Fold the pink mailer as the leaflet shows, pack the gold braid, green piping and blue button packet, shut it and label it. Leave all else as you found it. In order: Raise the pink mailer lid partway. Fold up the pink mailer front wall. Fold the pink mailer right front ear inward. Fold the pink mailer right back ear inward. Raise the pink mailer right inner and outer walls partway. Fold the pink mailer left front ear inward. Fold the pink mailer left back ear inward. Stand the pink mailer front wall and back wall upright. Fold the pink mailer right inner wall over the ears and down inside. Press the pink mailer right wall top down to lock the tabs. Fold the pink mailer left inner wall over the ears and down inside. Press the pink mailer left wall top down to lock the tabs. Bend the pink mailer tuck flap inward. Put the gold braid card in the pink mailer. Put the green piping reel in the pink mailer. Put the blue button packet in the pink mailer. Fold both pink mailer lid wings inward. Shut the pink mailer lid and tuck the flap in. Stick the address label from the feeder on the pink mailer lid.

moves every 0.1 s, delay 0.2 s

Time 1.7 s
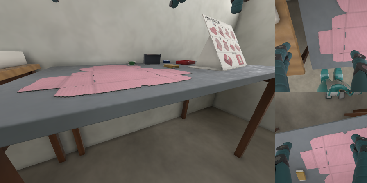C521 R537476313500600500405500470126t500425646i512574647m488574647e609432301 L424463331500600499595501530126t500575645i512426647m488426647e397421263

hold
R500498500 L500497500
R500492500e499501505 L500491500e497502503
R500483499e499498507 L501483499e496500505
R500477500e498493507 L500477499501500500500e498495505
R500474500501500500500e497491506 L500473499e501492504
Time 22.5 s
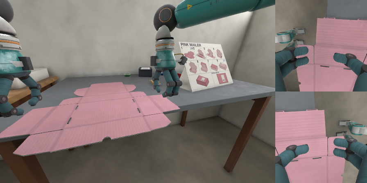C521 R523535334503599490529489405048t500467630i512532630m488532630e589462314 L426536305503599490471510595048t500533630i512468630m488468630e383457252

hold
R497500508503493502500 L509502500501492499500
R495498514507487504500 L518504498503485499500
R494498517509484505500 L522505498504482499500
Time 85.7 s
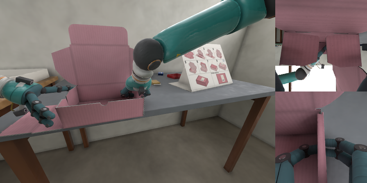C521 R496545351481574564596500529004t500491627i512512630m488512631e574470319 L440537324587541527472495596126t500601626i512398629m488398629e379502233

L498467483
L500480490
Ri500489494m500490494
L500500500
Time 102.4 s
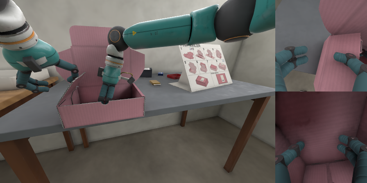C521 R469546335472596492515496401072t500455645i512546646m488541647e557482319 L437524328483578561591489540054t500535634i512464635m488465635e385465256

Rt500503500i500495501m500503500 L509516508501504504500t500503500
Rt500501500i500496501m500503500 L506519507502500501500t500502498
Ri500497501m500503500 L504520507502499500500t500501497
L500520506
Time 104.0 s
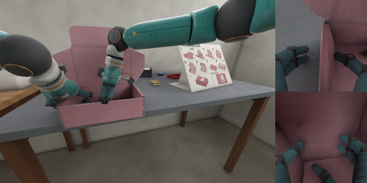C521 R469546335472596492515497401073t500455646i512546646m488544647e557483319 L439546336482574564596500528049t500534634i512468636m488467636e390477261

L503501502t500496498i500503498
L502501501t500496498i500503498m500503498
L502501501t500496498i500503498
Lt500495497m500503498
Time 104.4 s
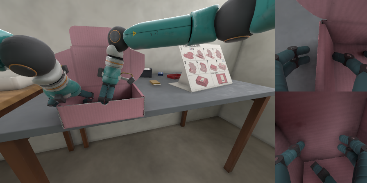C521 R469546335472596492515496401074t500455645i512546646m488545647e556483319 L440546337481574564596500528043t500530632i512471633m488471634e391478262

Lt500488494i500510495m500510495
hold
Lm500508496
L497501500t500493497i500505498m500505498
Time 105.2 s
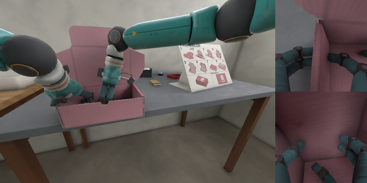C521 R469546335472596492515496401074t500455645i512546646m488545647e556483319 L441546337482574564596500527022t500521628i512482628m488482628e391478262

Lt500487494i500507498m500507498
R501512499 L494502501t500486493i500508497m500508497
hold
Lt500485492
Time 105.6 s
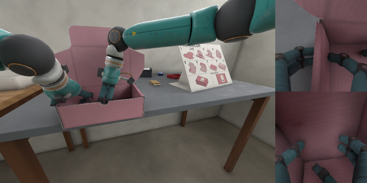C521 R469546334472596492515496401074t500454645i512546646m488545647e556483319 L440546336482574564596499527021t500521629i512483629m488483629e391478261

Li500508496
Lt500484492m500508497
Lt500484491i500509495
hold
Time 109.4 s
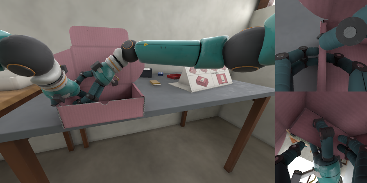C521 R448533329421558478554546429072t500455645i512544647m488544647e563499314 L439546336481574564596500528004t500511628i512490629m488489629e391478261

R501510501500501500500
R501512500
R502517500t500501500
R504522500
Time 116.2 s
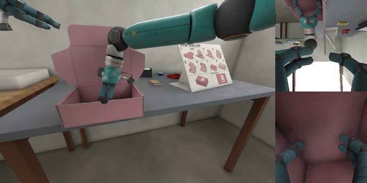C521 R469546335472596492514496401078t500452645i512547647m488547647e556482319 L433480345589541522476499597030t500524630i512477631m488477631e388468259

hold
hold
R500510499 L499501501
L501502501t500497500i500503500m500503500
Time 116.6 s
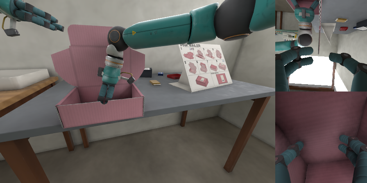C521 R469546335472596492514496401078t500452646i512547647m488547647e556482319 L434480347590537524474501596030t500524630i512477631m488477631e388468259

L510505501501499500500t500498498i500503499m500503499
Rt500499500 L519508501t500498500i500503500m500503500e496502495
L522510502501499500500t500497500i500504500m500504500
Rt500499499 L521509505t500497501i500504501m500504501
L517508505t500497500i500505500m500505500
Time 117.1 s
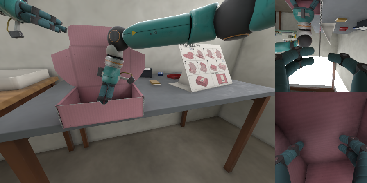C521 R469546335472596492514496401078t500452646i512547647m488547647e556482319 L439482347589537525473500596025t500522629i512480630m488480630e387469258

L513505505t500497500i500505500m500505500
L507503503t500497500i500505500m500505500
Lt500496500i500505500m500505500
Lt500496500i500505500m500505500
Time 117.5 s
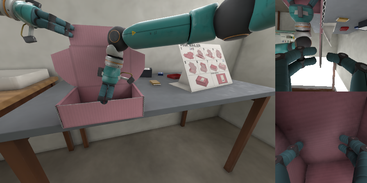C521 R469546335472596492514495401078t500452645i512547647m488547647e556482319 L446485349589537526472500596016t500518630i512485631m488485631e389471260

Rt500500501 L499501501t500496500i500505500m500505500
Lt500496500i500505500m500505500
L500501501501500501500t500496500i500505500m500505500
L499501501505500502500t500496500i500505500m500505500
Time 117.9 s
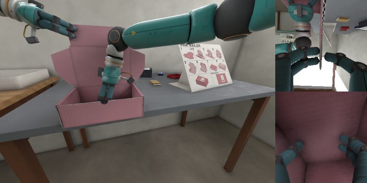C521 R469546335472596492514496401078t500452645i512547647m488547647e556482319 L446485349589537526472500596006t500514630i512490631m488490631e389471260

L499501502509500503500t500495500
L499501503514500504500t500497497i500503498m500502498
L499502503518500504500t500491493i500508494m500506495
L499504503521500505500t500486488i500513490m500510492
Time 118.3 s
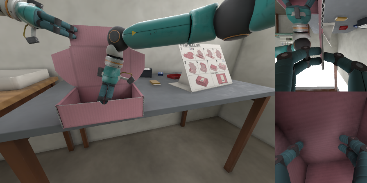C521 R469546335472596492514496401078t500452646i512547647m488547647e556482319 L446485349588538529472492596000t500511631i512493632m488495631e388471259

Ri500500501 L498505504524499506500i500515490m500509494
L498508503527499507500t500485489i500516490m500509495
L498510502529499508500
L498513502531500509500
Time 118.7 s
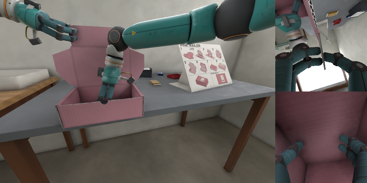C521 R469546335472596492514496401078t500452646i512547647m488547647e556482319 L446486351585533541475457587000t500511630i512492631m488496629e383476253

L498515501533500510500
L498516502533499509500
Rt500501500 L498517502532499509500
L497517502531499509500
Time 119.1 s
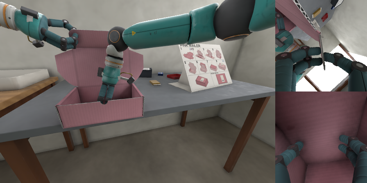C521 R469546335472596492514496401078t500452646i512547647m488547647e556482319 L446489351581524553482424563000t500511630i512493631m488496629e381484248

L497516502531499508500
L497515502529499507500
L497514501526499507500
L497512502522499506500
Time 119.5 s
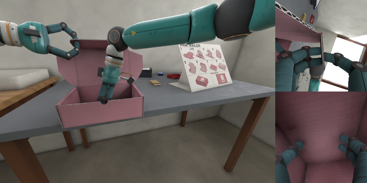C521 R469546335472596492514496401078t500452645i512547646m488547647e556482319 L446494351579506561495401517000t500511630i512494631m488496629e385504243

L497510502517499504500
L497507502510499502500
L497503501502500500500
L498497498491500497500
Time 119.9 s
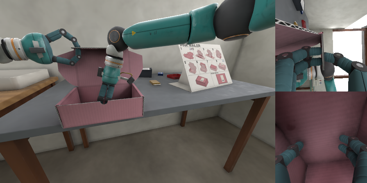C521 R469546335472596492514496401078t500452645i512547646m488547647e556482319 L446497351579496561503401489000t500511630i512495631m488496629e390512242

L499492494480500495500m500509496
L501488490474500493500e473461494
L502487488472500492500e474457495
L502488488472500492500e479458496
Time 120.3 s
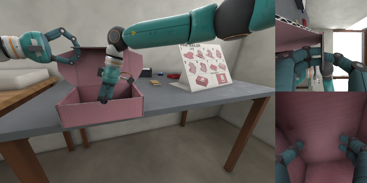C521 R469546335472596492514496401078t500452645i512547646m488547647e556482319 L447495349579502562499400505000t500510630i512495631m488496630e384504240

L502489489473500492500t500488492i500510493m500507497
L501490492475500493500t500496498i500504498m500503499
R501508499t500497501i500503502m500503500 L502492494478500494500t500501500i500499500m500499500
R501503499i500504502 L501495497487500496500t500502500i500498500m500498500
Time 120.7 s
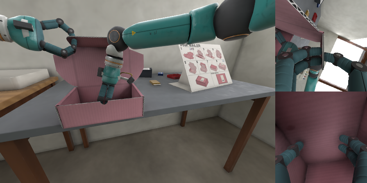C521 R469546335472596492514496401078t500452645i512547646m488547647e556482319 L448491344579515559489409539000t500510630i512495631m488496630e378491239

R502495499501500499500t500495500i500506501m500504500 L499499499t500504500i500497500m500497500
R506481499507498496500t500489500i500515500m500510500 L495500498t500504499i500496499m500496499
R510467499514496492500t500491500i500511499m500509500 L489497493t500512499i500487499m500486500
R512463498516495489500t500494500i500506499 L479494485t500509500i500487500m500486501
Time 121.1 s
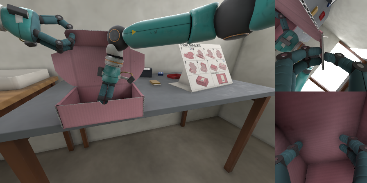C521 R470544334474596493514497401085t500448646i512551648m488550647e557478319 L448489342580522555483419557004t500514630i512492631m488494630e376483239

R514465498516494488500 L470494480498500501500t500499500i500496500m500495501
R520467498514495490500t500495499i500504499m500506499 L469500481493497505500t500503500i500493500m500492500
R528470497511496492500 L473506484487494510500t500511500i500487500m500486500
R536477496506498495500m500504500e526477498 L476509486484492512500t500517506i500481508m500480508
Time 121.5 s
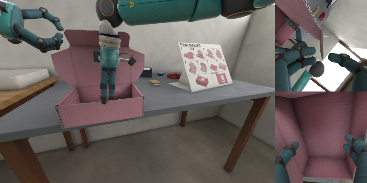C521 R476529335488598515523518404101t500441646i512559647m488558647e558465320 L438487336580524555484420558021t500520630i512482631m488482631e372479230

R540484496503499498500 L476510486484492513500t500515507i500485507m500485507
R542487495 L476511486484492513500i500490506m500491506
R539489494499500499500 L476510487484492513500i500496502
R524494496 L475511487483492513500
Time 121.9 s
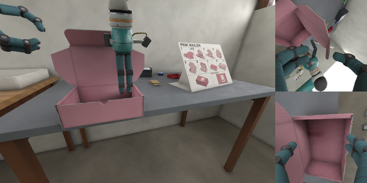C521 R492519333493597524527525407110t500436645i512563647m488563647e573457319 L427491329567550555489433574055t500536635i512465637m488464637e369464224

R508498499 L477510487484492512500
L485506492490495507500
L495503498t500501500
Lt500501501
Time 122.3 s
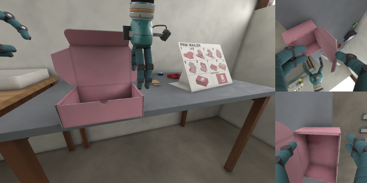C521 R500517332493597523527524407110t500436645i512563647m488563647e578456317 L417495324551571549490449585059t500538637i512462638m488462638e369458223

hold
L500500500
hold
L500500499
L501500498
hold
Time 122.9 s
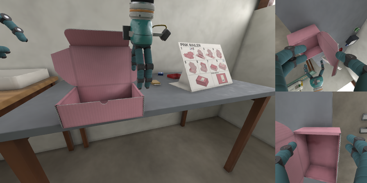C521 R500517332494597523527524407110t500436645i512563647m488563647e578456317 L416496323549573547490451587060t500539638i512462638m488462638e369458223

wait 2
Lt500501501i500499501m500498501
Lt500509505i500491505m500491505
Lt500522509i500483508m500483508
Lt500528507i500470507m500470507
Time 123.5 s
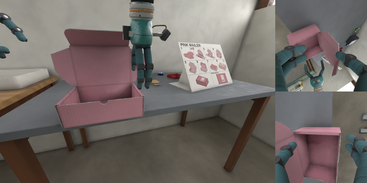C521 R500517332494597523527524407110t500436645i512563647m488563647e578456317 L416496322550573547489451587062t500540638i512461639m488461639e369458222

Lt500523504i500473504m500473504
Li500482500
Lt500508499m500493499
Lm500498500
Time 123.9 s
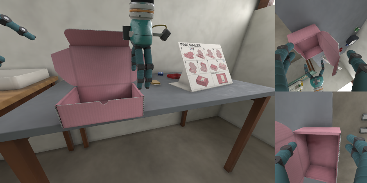C521 R500517332494597523527524407110t500436645i512563647m488563647e578456317 L416496322550573547489451587126t500571647i512428647m488428647e369458222

hold
Rt500499500m500501500
Rt500497500i500503500m500503500
Rt500493501i500507501m500507501
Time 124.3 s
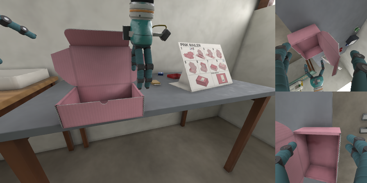C521 R500517332494597523527524407110t500436645i512563647m488563647e578456317 L416496322550573547490451587126t500575646i512426646m488426647e369458222

Rt500491500i500509500m500509500
Rt500493500i500508500m500508500
Rt500495500
Rt500498500
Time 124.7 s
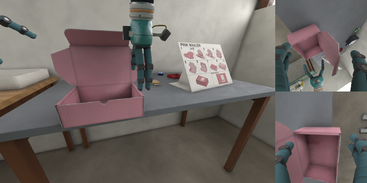C521 R500517332494597523527524407126t500427645i512572647m488572647e578456317 L416496322550573547490451587126t500575646i512426646m488426647e369458222

hold
hold
R520501507500494498500t500508500i500492500m500492500
R539503514501488496500t500512500i500488500m500488500
R546505520501484495500t500511500i500489500m500489500
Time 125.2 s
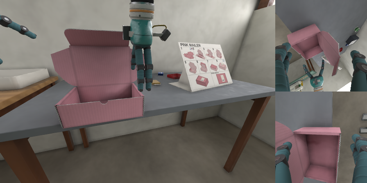C521 R500517332494597523527524407126t500425645i512574647m488574647e578456317 L416496322550573547490451587126t500575646i512426646m488426647e369458222

R543507524501482493500t500509499i500489499m500490499
R537509529501481492500t500507500i500489500m500490500
R531511531501480492500t500506500i500489500m500489500e514501493
R525512530502479491500t500506500i500489500m500489500e508501496
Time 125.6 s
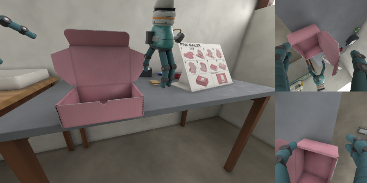C521 R519519342496597524552522417103t500439646i512559647m488559647e595456312 L416496322550573547490451587126t500575646i512426646m488426647e369458222

R520511529502478491500t500506500i500495500m500496500e502502499
R515510527502478492500t500507500i500495500m500496500e499503501
R512509526503478492500i500499500m500500499
R511508525504478492500i500493500m500493500
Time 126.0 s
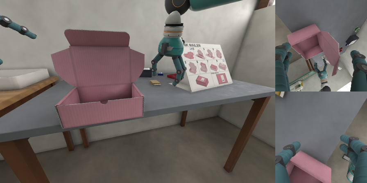C521 R529524354500597525575517435086t500446646i512548647m488549647e597457311 L416496322550573547490451587126t500575646i512426646m488426647e369458222

R510504526504478493500t500500499i500499500m500497500
R511504529503478493500t500501500m500499500
R511504534503479493500t500511500i500493500m500492500
R511503540504479494500t500503500i500501500m500501500
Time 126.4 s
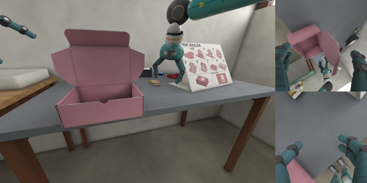C521 R534527367502595531594509468078t500450645i512545647m488545647e596459311 L416496322550573547490451587126t500575646i512426646m488426647e369458222

R510502545504480495500
R509502548503483496500m500504500
R506503545502486497500
R503502528502492499500
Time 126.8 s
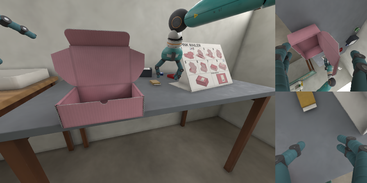C521 R538528385499593536600502497074t500454645i512545647m488545647e590462314 L416496322549573547490451587126t500575646i512426646m488426647e369458222

hold
R500499500501499500500
hold
R500500500
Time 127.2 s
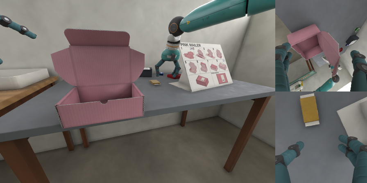C521 R539529395497593537600500507076t500453645i512546647m488546647e587464316 L416496322550573547490451587126t500575646i512426646m488426647e369458222

B501499501
B504495505
B510488513
B516480522
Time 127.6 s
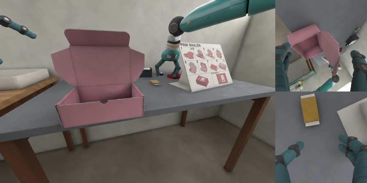C521 R539529395497593538600500508076t500453645i512546647m488546647e587464316 L416496322550573547489451587126t500575646i512426646m488426647e370458223

B520474527
B521472528
B519475526
B514482520
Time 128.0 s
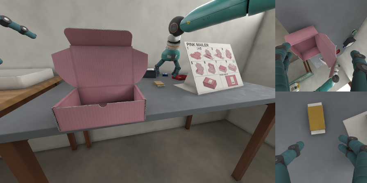C521 R539529395497593538600500508076t500453645i512546647m488546647e587464318 L416496322550573547489451587126t500575646i512426646m488426647e370458222

B507491510
hold
hold
hold
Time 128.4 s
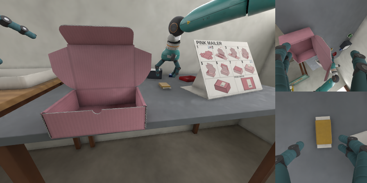C521 R539529395497593537600500508076t500453645i512546647m488546647e587464315 L416496322549573547490451587126t500575646i512426646m488426647e369458222

hold
hold
hold
hold
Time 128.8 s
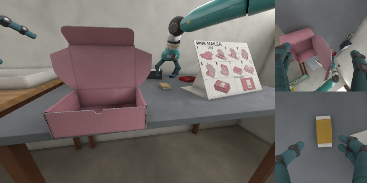C521 R539529395497593538600500508076t500453645i512546647m488546647e587464315 L416496322550573547490451587126t500575646i512426646m488426647e369458222

R499516506
R499530512
R499525509
hold
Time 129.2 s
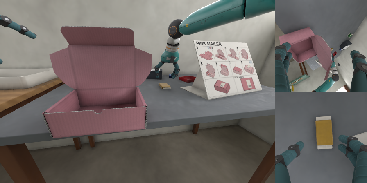C521 R539533397497593537600500507076t500453645i512546647m488546647e586465316 L416496322549573547490451587126t500575646i512426646m488426647e369458222

hold
R500499500
hold
R500501501
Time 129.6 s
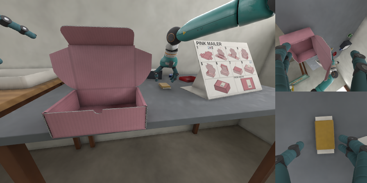C521 R539537398497593537600500508076t500453645i512546647m488546647e583469317 L416496322550573547490451587126t500575646i512426646m488426647e369458222

R504504505500499500500
R507508509500498500500
R506512509
R503515508t500501500
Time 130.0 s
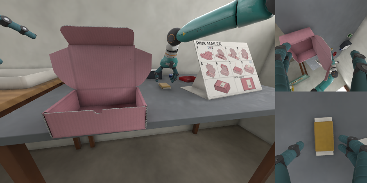C521 R540539401497593537600500509076t500453645i512546647m488546647e582470317 L416496322550573547489451587126t500575646i512426646m488426647e369458222

R500515506t500504500i500497500m500497500
R500512505
R500508503t500505500i500495500m500495500
R500504502t500505500i500495500m500495500
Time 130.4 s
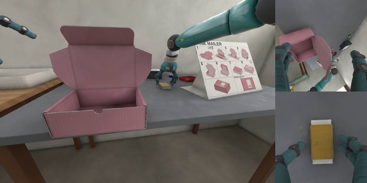C521 R541544403496593537600500509073t500455645i512545647m488545647e579474318 L416496322550573547489451587126t500575646i512426646m488426647e369458222

R499502501t500505500i500495500m500495500
Rt500505500i500495500m500495500
Rt500505500i500495500m500495500
Rt500505500i500495500m500495500
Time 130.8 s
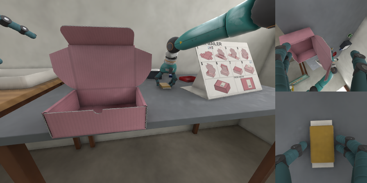C521 R541546404497593537600500509061t500461645i512539647m488539647e577475318 L416496322550573547490451587126t500575646i512426646m488426647e369458222

Rt500505500i500495500m500495500
Rt500505500i500495500m500495500
Rt500501500i500495500m500495500
Rt500503500i500498500m500498500
Rt500507499i500496499m500496499
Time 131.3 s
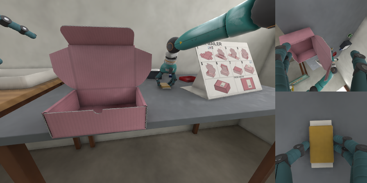C521 R541546404497593538600500509051t500466646i512534647m488534647e577475318 L416496322550573547490451587126t500575646i512426646m488426647e369458222

R500499500t500512497i500493498m500493498
R500496500t500512497i500492498m500492498
R500491499t500512497i500491498m500491498
R501482495
R501473490i500494499m500489498
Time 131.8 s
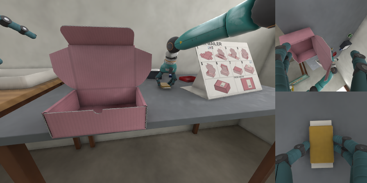C521 R541545404497593537600500509049t500467645i512533647m488534647e577475318 L416496322550573547489451587126t500575646i512426646m488426647e369458222

R501463486t500511498i500496500m500488498
R501461484
R501474489
hold
